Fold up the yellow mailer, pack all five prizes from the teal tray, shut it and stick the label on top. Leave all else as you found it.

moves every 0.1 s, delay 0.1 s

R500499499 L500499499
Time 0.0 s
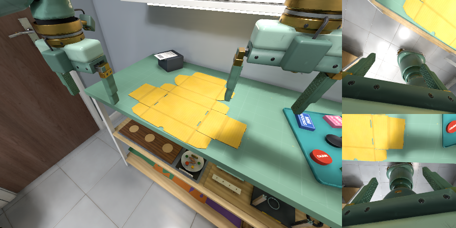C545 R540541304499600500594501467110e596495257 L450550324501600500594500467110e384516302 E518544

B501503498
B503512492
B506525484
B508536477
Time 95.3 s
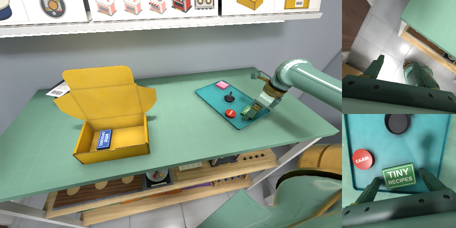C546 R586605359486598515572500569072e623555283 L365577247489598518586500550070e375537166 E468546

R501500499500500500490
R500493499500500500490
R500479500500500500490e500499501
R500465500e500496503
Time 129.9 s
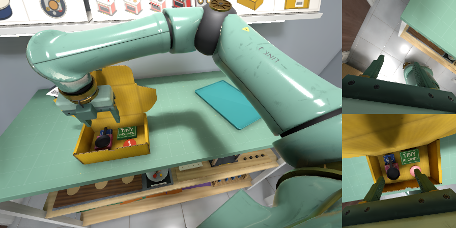C546 R451576325493598518598504519073e526518334 L365577247489598518586500550070e375537166 E468546

R542493527498495503500
R542493526498495503500
R543493527497495503500
R543493527497495503500
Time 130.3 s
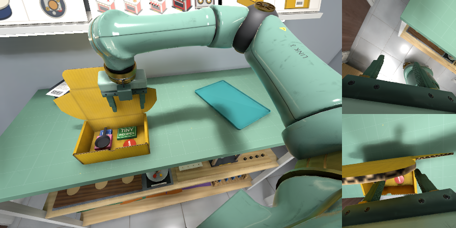C546 R469572336486598515596510527073e549520338 L365577247489598518586500550070e375537166 E468546

R543493527498496503500e550513500
R543493526498496502500e547514497
R543493527498495502500e546511493
R542493527498495503500e544509490
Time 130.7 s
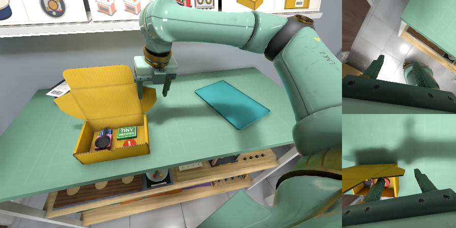C546 R485569346481598511594515532073e565525337 L365577247489598518586500550070e375537166 E468546

R542492527498495503500e539509489
R542492526498496503500
R538493525498496502500
R533494520498496502500
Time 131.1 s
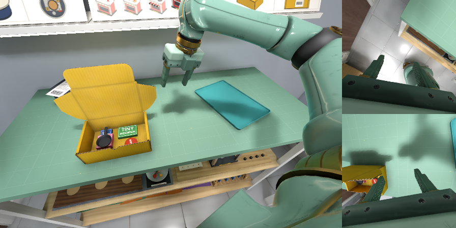C546 R503566357475597506590521538073e583529332 L365577247489598518586500550070e375537166 E468546

R520496511
R507498504
hold
hold
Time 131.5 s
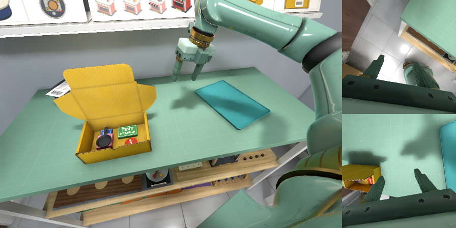C546 R510565362474596504589523540073e589530329 L365577247489598518586500550070e375537166 E468546

hold
hold
B500502498
B498508492
B496518483
